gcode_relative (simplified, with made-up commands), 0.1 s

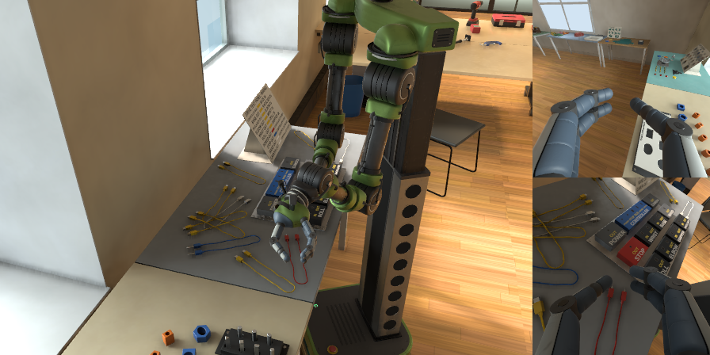R 338 -7 175, -9 -73 -68, -94 -17 30, 23, tips 0 -21 145, 12 20 146, -12 20 146. L 471 639 512, 15 92 -35, 98 -19 -8, 24, tips 0 21 145, 12 -20 146, -12 -20 146. Base. Camera 700 1493 1313, -16 -82 -55, -98 20 -2

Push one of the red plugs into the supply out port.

T1 G91 G1 X-0.2 Y0.8 Z-17.7 A0.0 B0.0 C0.2 S24.0
T2 G91 G1 X0.0 Y0.0 Z0.0 A0.0 B0.0 C0.0 S24.2
